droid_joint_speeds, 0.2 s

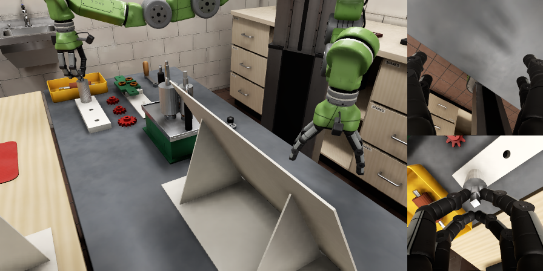R joints 31 57 13 39 127 139 60, 608 -511 973, 0 0 -100, 81 58 0, 10, tips 18 -13 146, 18 14 146, -18 5 147, -18 -7 147. L joints 20 -19 79 57 110 159 -161, 456 335 920, 0 0 -100, 32 -95 0, 126, tips 18 74 147, 18 -74 147, -18 -74 147, -18 74 147. Torso joints 694. Base. Camera 1089 503 1345, -64 -56 -52, -65 76 -1

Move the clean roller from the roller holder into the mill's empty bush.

[0.00, -0.01, 0.01, 0.00, -0.01, 0.01, -0.01, 1.00, 0.000, 0.100, -0.071, 0.000, -0.133, -0.113, 0.000, -0.125, -0.124, 0.000, 0.129, -0.123, 0.00, 0.00, 0.00, 0.00, 0.00, 0.00, 0.00, 0.00, 0.000, 0.000, 0.000, 0.000, 0.000, 0.000, 0.000, 0.000, 0.000, 0.000, 0.000, 0.000, 0.000, 0.000, 0.000, 0.00]
